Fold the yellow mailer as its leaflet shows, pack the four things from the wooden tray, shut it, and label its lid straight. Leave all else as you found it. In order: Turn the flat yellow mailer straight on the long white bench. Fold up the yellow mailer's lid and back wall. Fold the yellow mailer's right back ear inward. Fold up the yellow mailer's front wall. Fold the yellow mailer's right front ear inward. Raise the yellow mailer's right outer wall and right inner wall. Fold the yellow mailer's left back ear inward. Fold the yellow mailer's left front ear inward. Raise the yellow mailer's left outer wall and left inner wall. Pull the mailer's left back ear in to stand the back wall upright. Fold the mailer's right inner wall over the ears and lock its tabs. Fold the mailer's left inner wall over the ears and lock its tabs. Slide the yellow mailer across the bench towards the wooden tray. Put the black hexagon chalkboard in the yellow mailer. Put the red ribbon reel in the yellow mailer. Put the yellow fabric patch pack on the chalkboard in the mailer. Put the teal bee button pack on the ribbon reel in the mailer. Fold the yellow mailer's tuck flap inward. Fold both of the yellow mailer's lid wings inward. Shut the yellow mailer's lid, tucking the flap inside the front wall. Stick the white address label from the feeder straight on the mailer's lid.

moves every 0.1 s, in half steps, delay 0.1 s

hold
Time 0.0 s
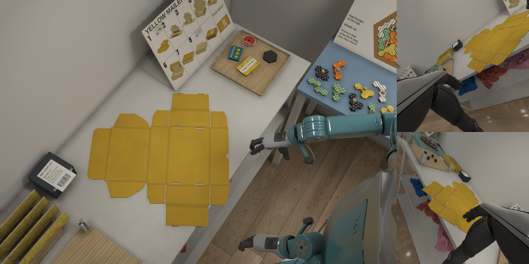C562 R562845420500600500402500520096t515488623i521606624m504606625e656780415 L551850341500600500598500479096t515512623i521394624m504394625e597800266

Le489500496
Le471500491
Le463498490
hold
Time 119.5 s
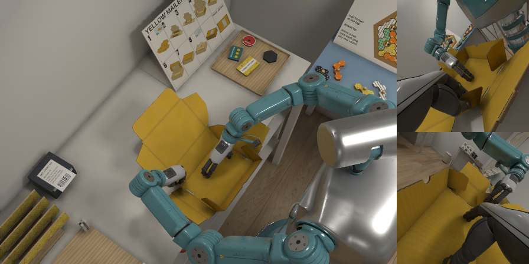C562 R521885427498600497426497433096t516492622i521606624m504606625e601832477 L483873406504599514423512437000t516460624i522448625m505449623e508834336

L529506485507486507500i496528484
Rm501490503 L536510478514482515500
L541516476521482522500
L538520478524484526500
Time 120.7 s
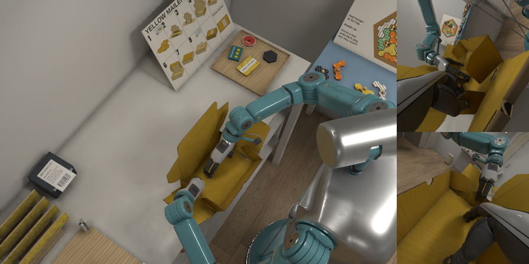C562 R522882427500600496430498429095t516492622i521606624m505598628e602829480 L494877401475590535435511425000t514459623i522448626m506447624e522849308

R517386517488486510500t500498502i500498501m499506498e522456538
R532390526484494513500t500502501i500497501m498505498
R548398539481502515500m499504498
R561410549481506517500t500504501i500496500m499500499 Lt509464478i497529483
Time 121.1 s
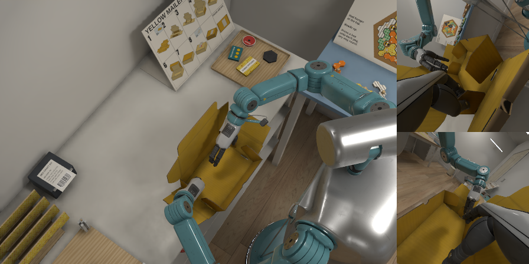C562 R526861431493599489436487424096t516490624i521603625m505601626e607823486 L494877401475590535434511425000t514459623i522448626m506447624e522849308

R572438563479508519500t500504501i500497501
R580468578477508518500t500513503i500492502m500497501
R582500589479508519500t500502500i500497500m500496500
R580520593481508517500t500504500i500498500m500498500
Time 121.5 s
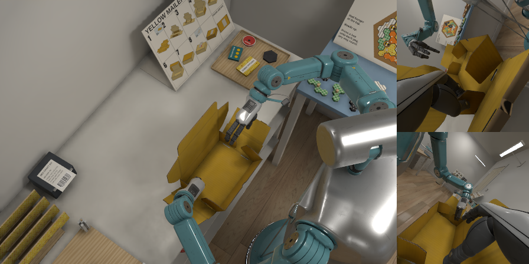C562 R542846445477594473436465432084t515499626i521596627m504599626e638820495 L494877401475590535434511425000t514459623i521448626m506447624e522849308

R577530594481508517500t500515501i500492501m500495500
R577534594479508517500t499498499i500500499
R576538592479510517500t500497499i500501499m500495500 Lt510464479
R572546587479510519500t500493498i500503498m500496500
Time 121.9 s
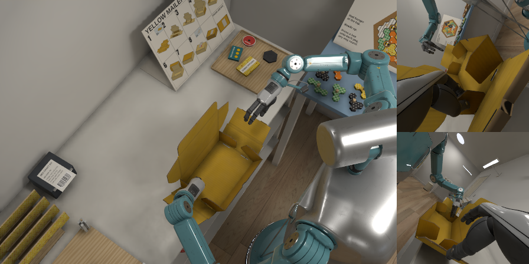C562 R556851462465586464437449441071t515507627i521591627m504595626e656819493 L494877401475590535434511425000t514459623i521448626m506447624e522849308

R556572564485506514500i500498499
R534596536493502507500t500501499
R511604508495500503500t500501500i500498500
R494596487496500501500t500510501i500493501m500496500
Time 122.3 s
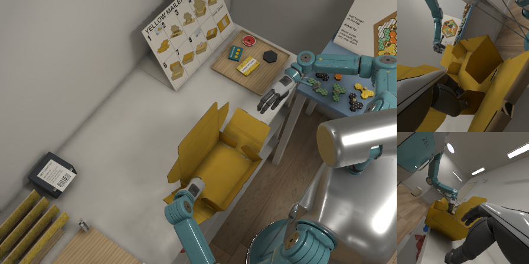C562 R567867476454577456441437450075t515501625i521592625m504591626e663825487 L494877401476590535434511425000t515459623i521448626m506447624e522849308

R481558470t500502500i500499500m500500499
R474520463t500504500i500497500m500499499
R482500475502500500500t500497499i500503500m500502500
R493498491i500502500
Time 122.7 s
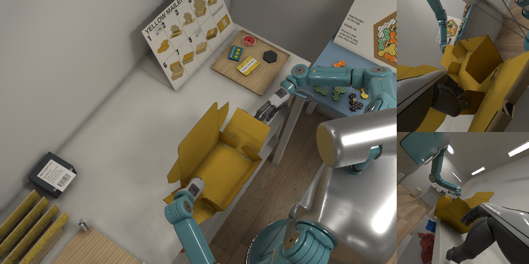C562 R563877470454576455442435451068t515506625i521588626m504590625e660831485 L494877401476590535434511425000t515459623i521448626m506447624e522849308

hold
hold
hold
Re501510494
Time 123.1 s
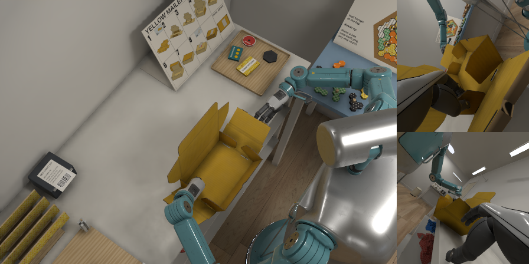C562 R563876469453576455442436451073t515503624i521591626m504591625e660831485 L494877401476590535434511425000t515459623i521448626m506447624e522849308

Re503524484
R498502500e502536474
Re501540470 Lt511464479i497530482
Re497542467
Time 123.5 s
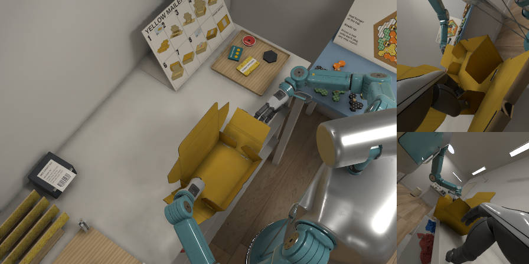C562 R563876469453576455442435451073t515503624i521591626m504591625e660838481 L494877401476590535434511425000t515459623i521448626m506447624e522849308

Re496542465
Re492542462
Re490536466
hold
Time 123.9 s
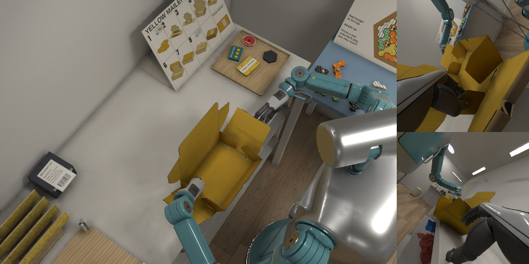C562 R563877469453576455442435451073t515503624i521591626m504591625e659846473 L494877401476590535434511425000t515459623i521448626m506447624e522849308

hold
hold
R493490495498498502500
R486480489497494506500
R479472482497490508500
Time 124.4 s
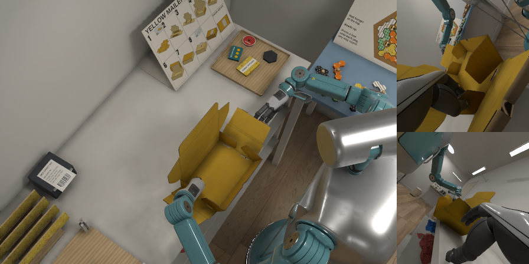C562 R562875469453575454443434451073t515503624i521591626m504591625e657847473 L494877401475590535434511425000t515459623i521448626m506447624e522849308

R473468477494486509500
R468468472492484511500
R467472468492486511500
R465478466492486509500
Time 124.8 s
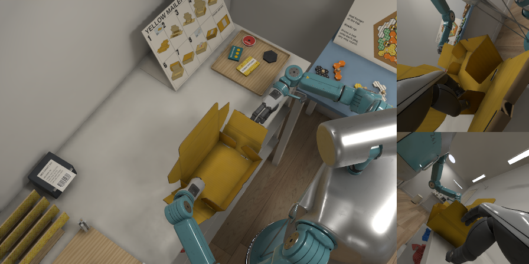C562 R556869463453570446453429448073t515503624i521591626m504591625e650848474 L494877401476590535434511425000t515459623i521448626m506447624e522849308

R464482463491486507500
R464488459493490505500
R465490457495494503500e468516484 Lt512464479
R464494459
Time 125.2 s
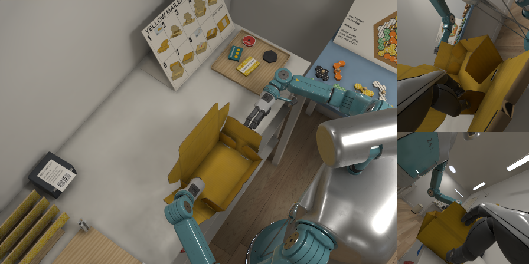C562 R549865455455565439461424448073t515503624i521590626m504591625e642851472 L494877401476590535434511425000t515459623i521448626m506447624e522849308

R462496463502500502500
R455500478507500509500
R450506496510500514500
R447510501514500515500
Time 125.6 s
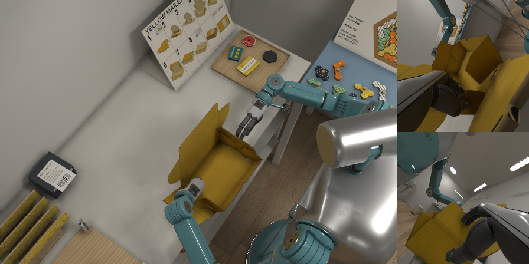C562 R541864449452564440465423446072t515503624i521590626m504591625e634853470 L494877401475590535434511425000t516459623i521448626m506447624e522849308

R450516498518502515500t500502500i500499500m500498500
R460522487524504512500t500505500i500498500m500499500
R471528479529504509500t500511500i499494500m500497499
R483526481528504505500t501519499i499488500m500494499
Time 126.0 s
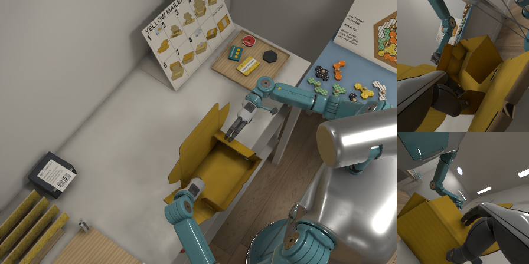C562 R531868448445567450472429436069t515506624i522590625m504590625e628853468 L494877401476590535434511425000t516459623i521448626m506447624e522849308

R490524486522506502500t501520498i499485499m500492499
R495516493514504500500t500493500i500499500m500500501
R497510493t499488500m500503501 Li496531481m499510496
Rt500486500i501501500
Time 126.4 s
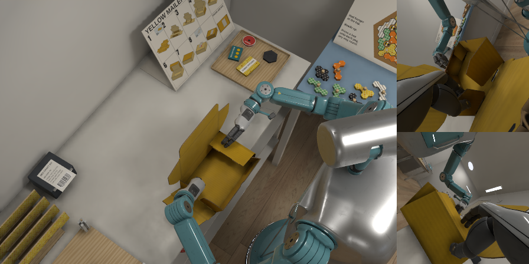C562 R529870446442571460472437428057t515514624i520586625m504585625e629853468 L494877400475590535434511425000t517459623i521448626m506448624e522849308

Rt500494500
Rt500500501 Lm500508496
Rt500502500i502499501 L500506500t506480492i498517492m500504498
Ri502498501 L500504500t500501500i500501500m501500500
L500502500i500499500m500499500
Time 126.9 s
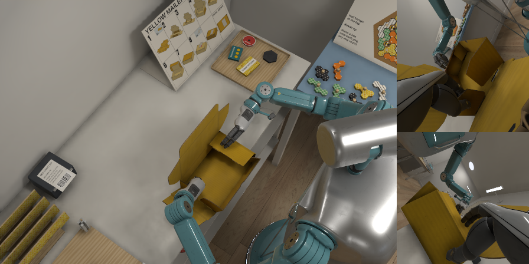C562 R529871446442571460472436428067t515506625i520589625m504587625e629853468 L494877400476591535434511425000t516460624i521448626m504448624e522849308

L500498500t500501500i501499500m500499500
Ri502496500 L500486498t501501499i500498499m500498499
L503468496498500498500t501502500i500498500m500497500
L510448491499498496500t500508500i500488500m500491501
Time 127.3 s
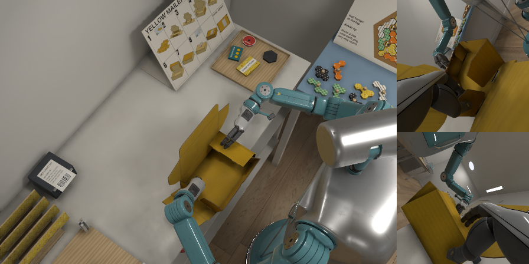C562 R529871446442571460472437428067t515506624i521589625m504587625e629853468 L495876400476591534434511425002t516462624i522446626m505446624e522848308

Ri501495501 L521438485497496493500t499514501i500485500m500486501
L535444475495496493500
L549460462495498493500t499507500m500493500
Ri501495500 L559482453495498491500
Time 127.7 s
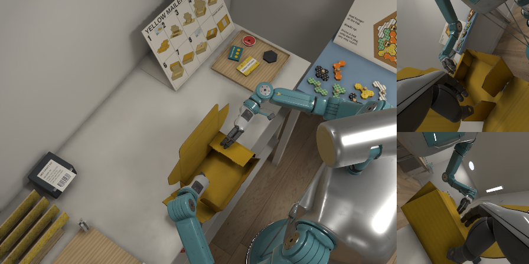C562 R529871446442571460472437428067t515506624i521589626m504587625e629853468 L500863396479593531437512423029t516475624i521431626m505432625e520845303

Ri501494500 L561498451497496491500
L547520463497498493500
L524546480
L507556493m500499500
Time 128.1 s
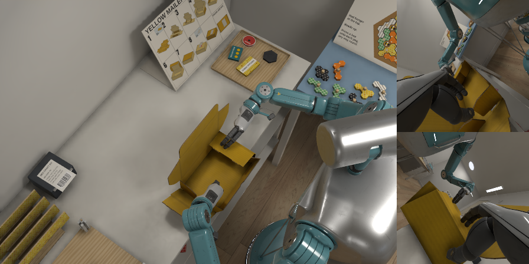C562 R529871446442571460472437428066t515506624i521588626m504587625e629853468 L512865387483594529439513422031t515476624i521430626m505431625e526845293

L502550498
Ri500494500 L500534500
hold
hold
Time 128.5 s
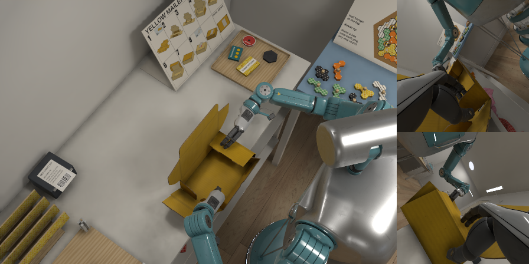C562 R529871446442571460472437428066t515506624i521588626m504587625e629853468 L512874387484594529439513422031t515476624i521430626m505430625e529847292

Ri500493500
Lt500496500i500506499m500505500
L500502502
Ri501493500 Li500506500
Lt500497500i500504500m500505500
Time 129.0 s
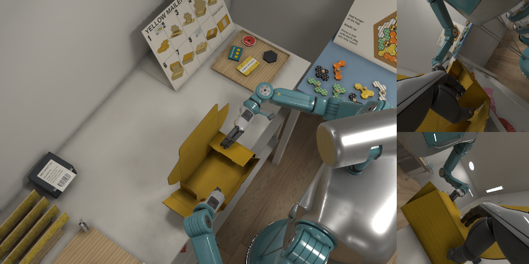C562 R529871445442571460472437428066t515506624i521588625m504587625e629853468 L512874387483594529439513422024t515473624i521435625m505434625e529847292

Lt500497500i500504500
Li500505500m500505500
Lt500497500m500505500
Lt500497500i500504500m500505500
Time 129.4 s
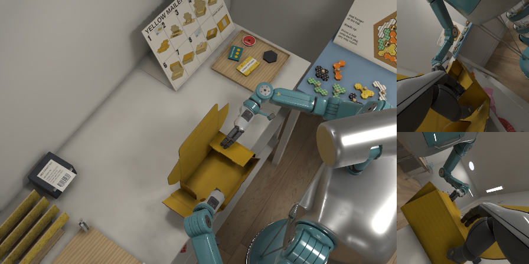C562 R529871446442571460472437428066t515506624i521588625m504587625e629853468 L512874387483594529439513422016t516470624i521440625m505439625e529847292

Lt500496500i500505500m500505500
Li500505500m500505500
Ri501492500 Lt499496500i500505500m499505500
Lt499496500i500505500m499505500
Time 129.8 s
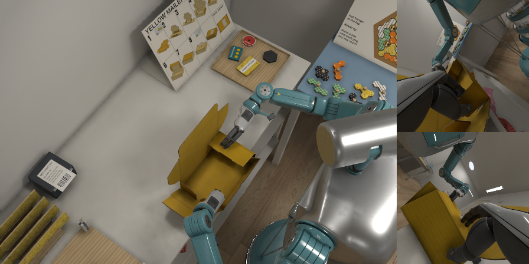C562 R529871446442571460472437428066t515506624i521588625m504587625e629853468 L512874387483594529439513422006t516466624i521446626m505445625e529847292

Lt500496500
hold
Lt502486495i498511495m501504497
L498502500t503472487i497520490m501509495
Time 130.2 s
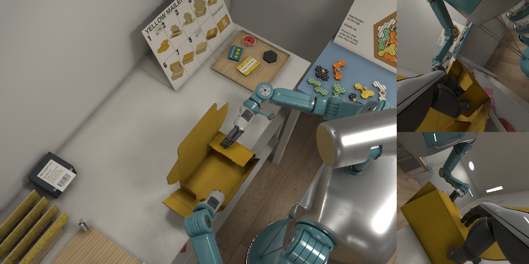C562 R529871446442571460472437428066t515506624i521587625m504587625e629853468 L512874387484594529439513422000t515464624i522448626m504449626e529847292

Lt505462478i497527484m501513492
hold
L495506503i496527484m501513492
L488512508
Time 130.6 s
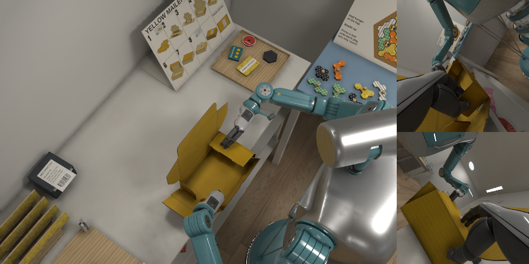C562 R529871446442571460472437428066t515506624i521587625m504587625e629853468 L512874387484594529439513422000t516461623i521449625m506450625e529847293

L484516511t505464480
L482518511
L485518508
Ri500496500 L489512504
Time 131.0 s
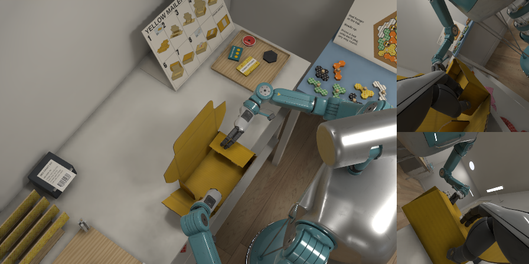C562 R529871445442571460471437428064t515506624i522584625m504587625e629853468 L509876389484594529439513422000t516461623i522450625m503450625e528848295

R502504502500500498500i500497500
Ri500498500
hold
Ri499499500
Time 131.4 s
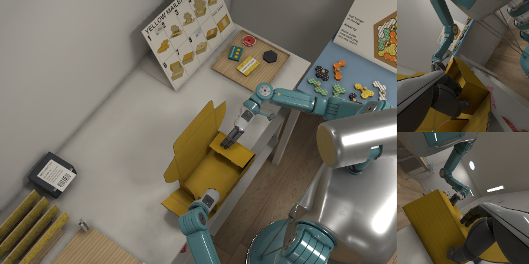C562 R529872446443572461471437428064t515506624i522584625m504587625e629853468 L508877389484595529439513422000t516461623i522450625m503450625e528848296

hold
Ri500499500
Ri500499500
R498502500t500501500 Lt503464480
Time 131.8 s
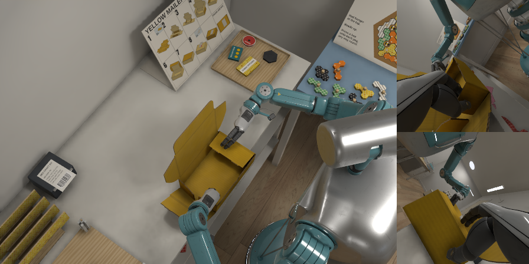C562 R529872446443572460471437428065t515506624i521586625m504587625e629853468 L508877389484595529439513422000t516461623i522450625m503450625e528848296

R497506495508504499500t500505500i500496500m500498500
R497510491517506497500t500508500i500495500
R501516492525508496500
R503518492532510493500t500506500i500495500m500497500
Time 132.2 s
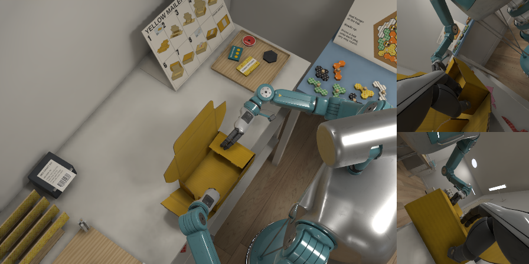C562 R529873445443575468468443424058t515512624i520583625m504586625e631853469 L508877389484595529439513422000t516461623i522450625m503450625e528848296

R505518493536514492500t500505500i500495500m500496500e519494509
R505516495536514490500t500505500i501495500m500496500
R507514497534514490500i501495500m500497500
R506512499532516491500t500504500i501494500m500496500
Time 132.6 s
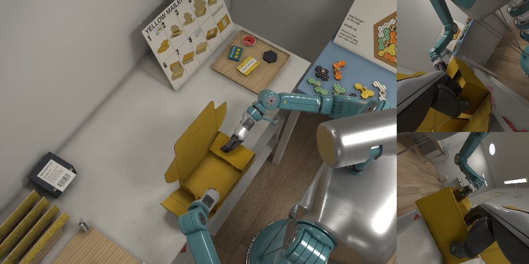C562 R530876445446584493458466416048t515518624i520580625m504582626e635851472 L508877389484595529439513422000t516461623i522450625m503450625e528848296

R504514499530516491500t500504500
R502520500530516489500t500504500i500494500m500496500
R500526502527514486500t500504499i500494499m500496499
R497530504520512487500t500504499i500494499m500496499
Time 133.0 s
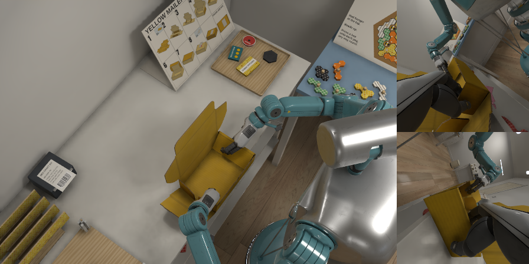C562 R531880445452586518447487416040t515522624i521576625m504577626e633852470 L508877389484595529439513422000t516461623i522450625m503450625e528848296

R497522504512508492500t500505499i500494499m500496499
R501508504t500505500i500494500m500497500
R503502507t500506499i500494500m500497500
R503502507t500506499i500493499m500497500
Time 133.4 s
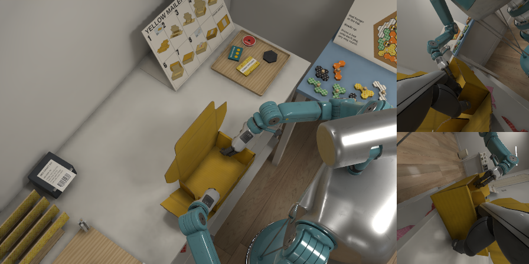C562 R532883446457587526442496418030t516528623i521572625m504573625e632853469 L508877389484595529439513422000t516461623i522450625m503450625e528848296

Rt500507499i500491499m500496500
Rt500506498i500490498m500496499
R499504504t501507498i500489498m500496499
Rt501508498i500488497m500496499
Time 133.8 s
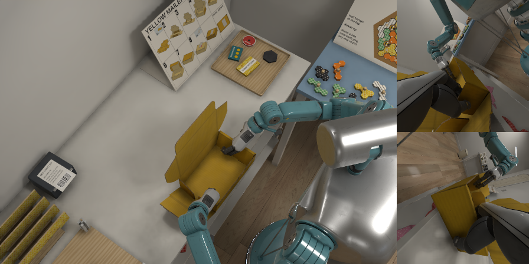C562 R532883446457587525442495418022t516533622i521570625m504569624e633853469 L508877389484594529439513422000t516461623i522449625m503450625e528848296

R499504504i500487497
Rt501509497m500496499
Rt501510497i500487497 Lt502465480i496528484m502514492
Rt501511496i499486497m500496499
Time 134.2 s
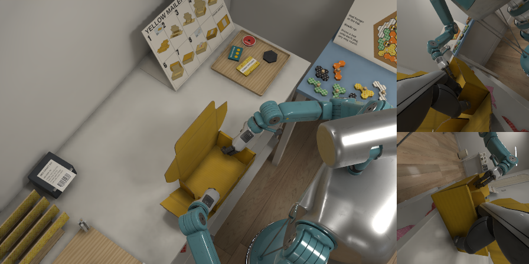C562 R532883446457587525442495418020t516533622i521569625m504568624e633853469 L508877389484594529439513422000t516461623i522449625m503450625e528848296

Rt501512496
Rt501513496i499485496m500496499
Rt501514495i500485496
Rt502516495i500483496m500494499
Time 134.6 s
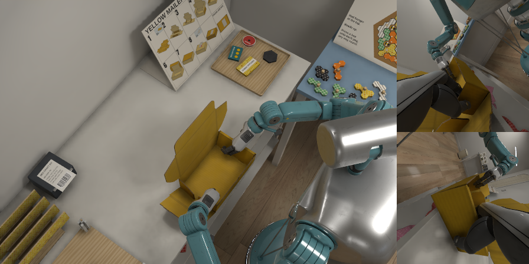C562 R532883446457587525442495418019t516534622i520568625m504567624e633853469 L508877389484594529439513422000t516461623i521449625m505450625e528848296

Rt502517494i500483495
Rt502518494i500482495m500494499
Rt502520492i499482494m501494498
Rt502521492i499482494m501494498
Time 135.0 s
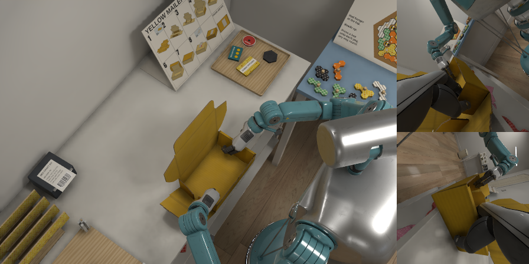C562 R532883447457587526442496418014t516535622i521565625m504564624e633853469 L508877389484594529439513422000t516461623i521449625m505450625e528848296

R498504502t502522491i499483494m500494498
hold
Rt502519492i500486496m500494499
Rt503520491i500485495m500494498
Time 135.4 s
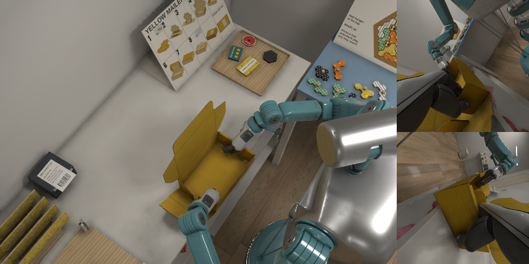C562 R532883447457587526442496418004t516540621i521559624m504560623e633853469 L508877389484594529439513422000t515461623i521450625m505450625e528848296

Rt503522490i499484494m500493498
Rt503525488i498482493m500492497
Rt503526488m501492497
Rt504527487i500481492m501491497
Rt505528486i501480491m501491496
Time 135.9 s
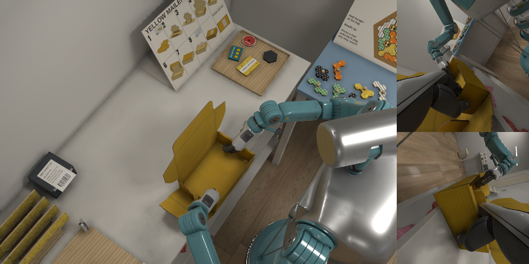C562 R532883447457587526442496418004t515540622i519558624m504559624e633853469 L508877389484594529439513422000t515461623i521450625m505450625e528848296

Rt505529485i499479491m500490496
Rt503530484m500490495
Rt502532482i490480490
Rt502533481i489480489
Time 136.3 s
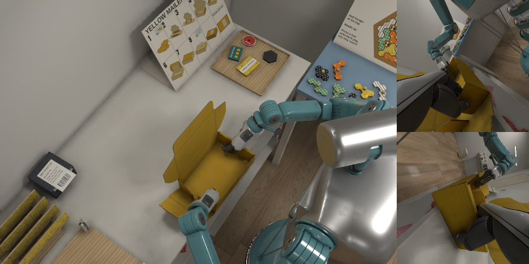C562 R531883447457586526442495419003t518539623i530556624m505557624e633853469 L508877389484594529439513422000t515461623i521450625m505450625e528848296

Rt502534481i491478489
hold
R500504500502500502500t505529484i497479490
R502500500508500512500t505523489i499483493m500492496
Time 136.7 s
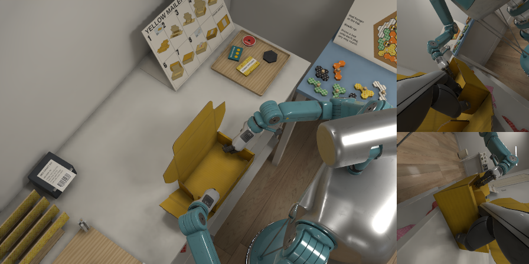C562 R532883447457587526442496418003t514540622i520558625m504559624e633853469 L508877389484594529439513422000t515461623i521450625m505450625e528848296

R504500499515500521500t505516493i500488495m500495497
R504500499520500526500t504509497i500493497m500497498
R504502499520500526500t504504499i501496499m501498499
R504510501517500521500t503505499i500495499
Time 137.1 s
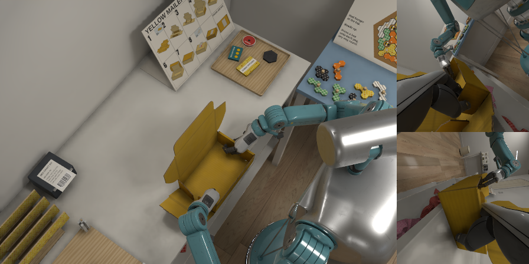C562 R532883447445576534443496418005t515539622i521558625m504559624e640856466 L508877389484594529439513422000t515461623i521450625m505450625e528848296

R504522501512500514500t503510497i499494498m500497499e524508490
R504532503509500508500t502514495i499491497m500496498
R504538503509498506500t501514495i499490496m500497499
R504540503i500490496m500496499
